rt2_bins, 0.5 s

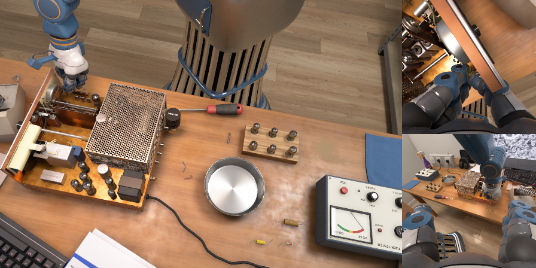R 407 -114 313, 29 87 -39, 91 -38 -16, 115, tips 0 -72 116, 15 70 117, -15 70 117. L 596 66 96, 23 15 -96, 23 -97 -10, 0, tips 0 8 115, 16 -7 119, -16 -7 119. Camera 638 626 787, -31 -33 -89, -82 57 7

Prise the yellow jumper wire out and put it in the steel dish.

0 128 128 128 128 128 128 0 128 128 128 128 128 128 128 128 128 126 130 143 128 126 128 255 128 127 127 127 130 126 129 129 127
